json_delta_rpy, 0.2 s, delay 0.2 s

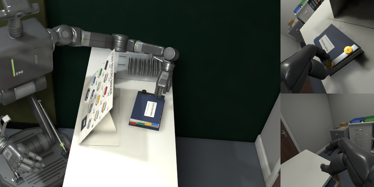R 589 -206 201, 46 71 -53, 89 -35 29, 35, tips 15 22 124, 24 72 125, 7 72 125, -10 40 66, -21 39 60. L 454 555 56, 1 -1 -100, -56 83 -1, 14, tips 16 -32 124, 24 -62 126, 6 -60 124, -10 -43 56, -22 -42 51. Base. Camera 1427 -524 1383, -53 51 -68, 63 77 9

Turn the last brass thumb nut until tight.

{"right": {"grip": 0.36}, "left": {"grip": 0.00, "thumb": {"thumb_x": -0.8, "thumb_y": 21.7, "thumb_z": 10.9}, "index": {"index_x": 2.5, "index_y": -13.5, "index_z": 6.0}, "middle": {"middle_x": 0.4, "middle_y": -8.0, "middle_z": 4.4}}}
